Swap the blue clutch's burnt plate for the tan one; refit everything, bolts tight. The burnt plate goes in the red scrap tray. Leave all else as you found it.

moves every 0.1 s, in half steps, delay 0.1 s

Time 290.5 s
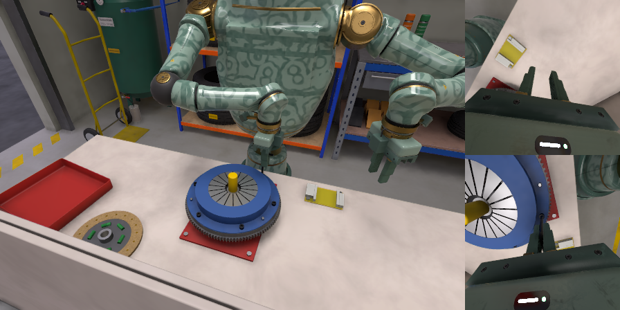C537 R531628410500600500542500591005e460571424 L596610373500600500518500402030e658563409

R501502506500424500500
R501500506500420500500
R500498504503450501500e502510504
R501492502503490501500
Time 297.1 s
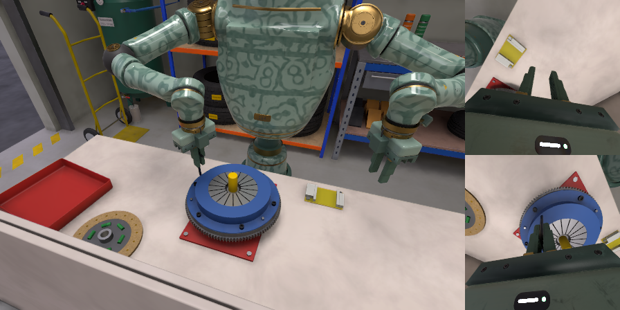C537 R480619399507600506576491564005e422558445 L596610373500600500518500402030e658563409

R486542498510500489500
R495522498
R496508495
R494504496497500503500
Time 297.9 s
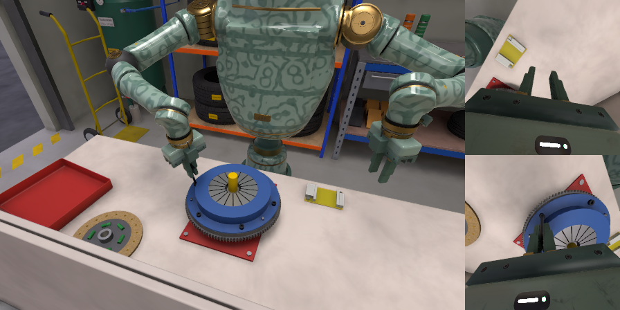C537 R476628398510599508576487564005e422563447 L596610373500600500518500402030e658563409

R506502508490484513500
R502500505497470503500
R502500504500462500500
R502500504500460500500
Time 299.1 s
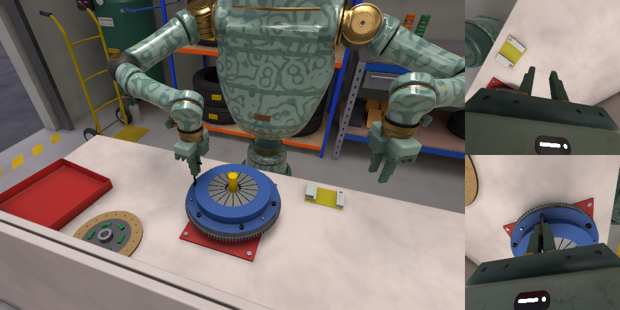C537 R478628400500600500542500591005e423564447 L596610373501600500518500402030e658563409

R501502506500424500500 L421490514506516519500
R501502506500420500500 L397486515507522525500
R500498504503450501500 L387484517507524530500e437554467
R499490503502490499500 L386484518507524530500e432556471
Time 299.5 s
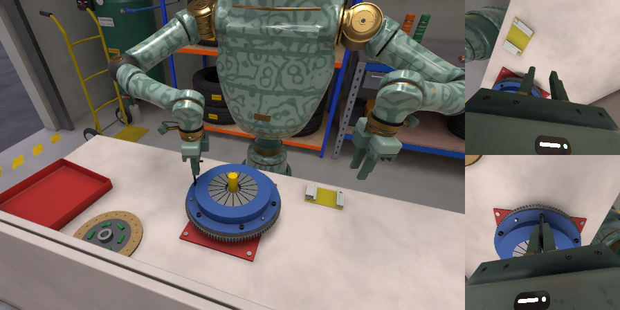C537 R478628401500600500494500600005e423565448 L580608375487599504506505400030e651569404

R500468500 L384484519505524531500e427554474
R502446499499508498500 L382482520504524533500e425552479
R516432493498524490500 L384482519502522534500e422552487
R533430485495546480500 L386482518499522533500e418552493
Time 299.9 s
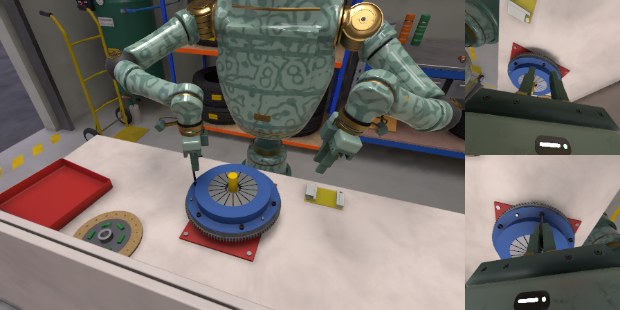C537 R478622401501600500490500600005e422562447 L556605378467594512487509401030e635581397

R544438480496562471500 L387482517499520533500e414550499
R549450478498572466500 L392482518499518531500e416546507
R550456475501574462500 L414486514499514527500e432536510
R553460476504572461500 L441490509497510519500e452526510
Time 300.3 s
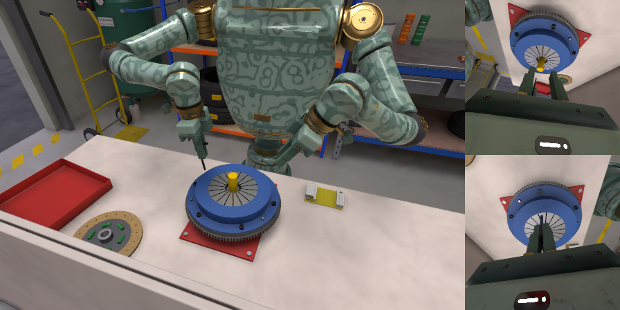C537 R486609397518598494532500595005e421557447 L532601382449584519471503404030e617591396

R553470476510572458500 L471496504499504512500
R551480477514570459500 L492498501500502504500
R551490477520568456500
R551492477521566453500
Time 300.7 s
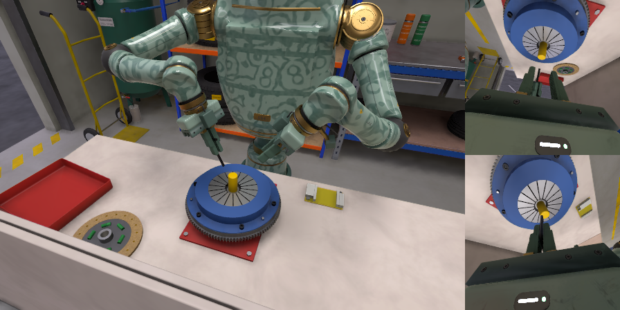C537 R497603392540591486573478565005e421559448 L524600383442579521466500406030e611594398

R549496478524562452500
R549496478529560452500
R549496478533558452500
R546496480533552452500
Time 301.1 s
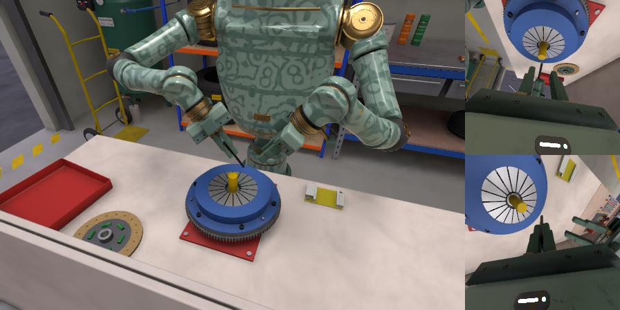C537 R508601387561577479580442519005e422565449 L524600383442579521466500406030e611594397

R537500484528540459500
R526504490520528471500
R515504493511514484500
hold
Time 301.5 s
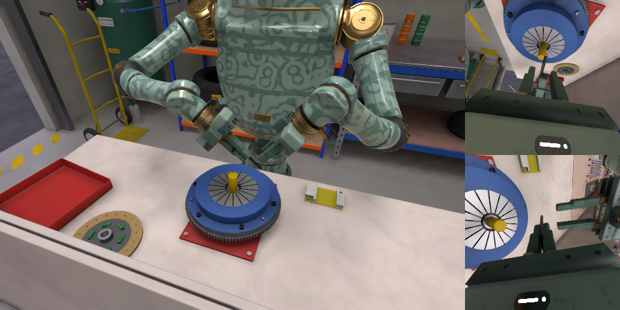C537 R516601384573563474560422482005e425572450 L524600383442579521466500406030e611594397

hold
R499500503500500500500
hold
R501498502
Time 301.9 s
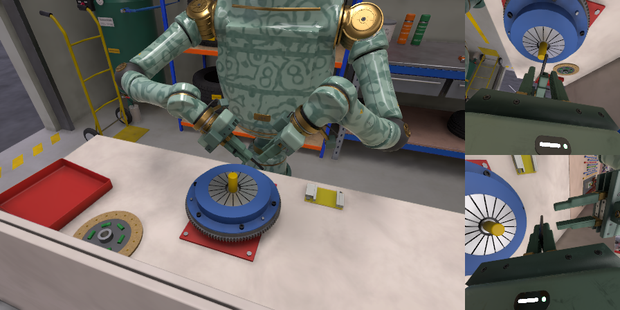C537 R517601383574561473558421479005e425573450 L524600383442579521466500406030e611594397

L498502501
L488514503500498500500
L476526506498496501500
L473532508
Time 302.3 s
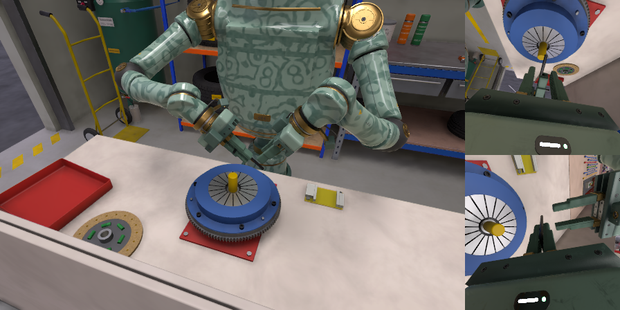C537 R517601383574561473558421479005e425572450 L523601383442579521466500406030e610595398

L475530509
L485518507
L495506502500500500470
hold
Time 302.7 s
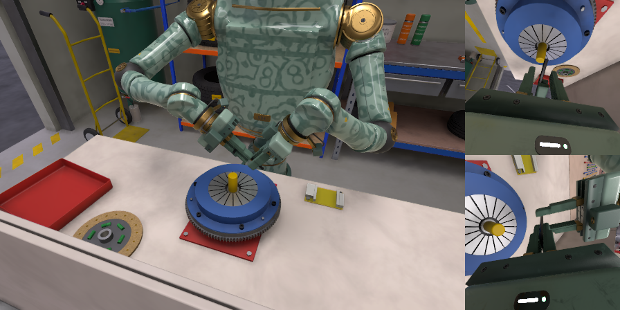C537 R517601383574561473558421479005e425572450 L518607384442579519467499405030e606599402

hold
hold
R501500502500500500524
hold
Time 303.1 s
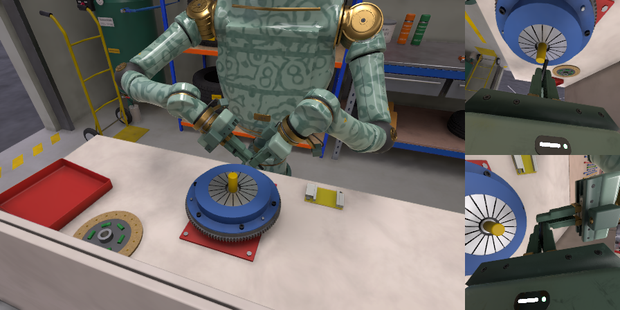C537 R517601383574561473558421479005e425572450 L518607384442579520467499406006e606599402

hold
hold
R496496502
R482482508
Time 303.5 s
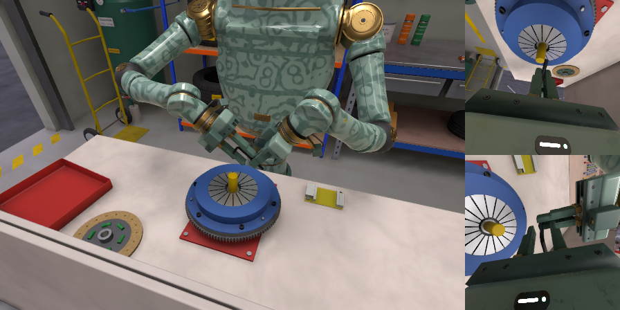C537 R517601384574561474558421479029e425572450 L518607384442579519467499405006e606599402

R462468517499500503500
R439456530494494507500 L501498502
R431456542489486514470 L503500503499500498500
R454490549478470529500 L522514505496502495500
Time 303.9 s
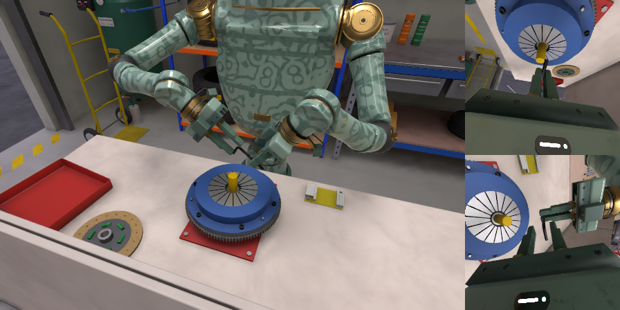C537 R507594388573563474561423483029e420568455 L518607384442579520467499405006e606599402

R484532553467454543500 L546530510493504490500e533506516
R499554553465444549500 L576548514488508483500e554506524
R502556554467442550500 L596560519483512477500e569502528
R500556555469438549500 L604566522483514472500e576498534
